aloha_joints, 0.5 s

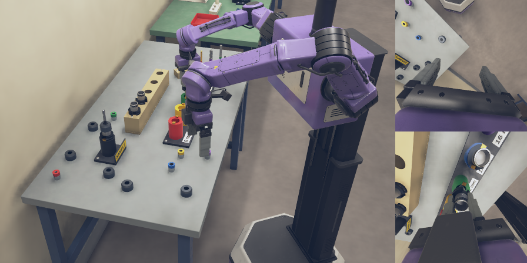R joints 124 109 47 124 -70 -106 141, 347 -445 155, 0 0 -100, -100 -4 0, 32. L joints 144 20 33 97 -16 -76 58, 514 156 321, 0 0 -100, 0 100 0, 94. Torso joints 826. Base. Camera 869 1127 1125, -27 -75 -60, -94 33 1
[2.518, 0.345, 0.568, 1.685, -0.276, -1.328, 1.017, 1.00, 2.167, 1.894, 0.828, 2.160, -1.226, -1.857, 2.456, 0.34, 0.826, 0.000, 0.000, 0.000]

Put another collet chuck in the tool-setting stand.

[2.519, 0.347, 0.567, 1.688, -0.277, -1.327, 1.016, 1.00, 2.158, 1.885, 0.775, 2.146, -1.291, -1.778, 2.423, 0.00, 0.826, 0.000, 0.000, 0.000]
